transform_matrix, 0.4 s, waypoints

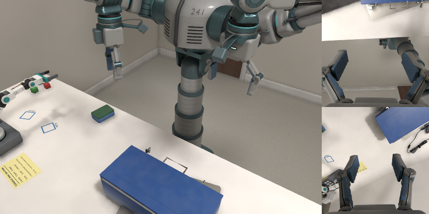R 422 -6 413, 9 6 -99, 43 90 9, 63. L 322 318 448, 0 0 -100, 0 -100 0, 96. Camera 838 530 795, -60 -51 -62, -65 76 0
right matrix: -0.900 0.426 0.092 0.422 0.432 0.900 0.058 -0.006 -0.058 0.092 -0.994 0.413; gripper: 0.063
left matrix: 1.000 -0.001 -0.002 0.322 -0.001 -1.000 -0.002 0.318 -0.002 0.002 -1.000 0.448; gripper: 0.096

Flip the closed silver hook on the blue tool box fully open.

right matrix: -0.742 0.649 0.167 0.404 0.667 0.740 0.085 0.029 -0.068 0.175 -0.982 0.345; gripper: 0.043
left matrix: 1.000 -0.001 -0.001 0.322 -0.001 -1.000 -0.001 0.318 -0.001 0.001 -1.000 0.448
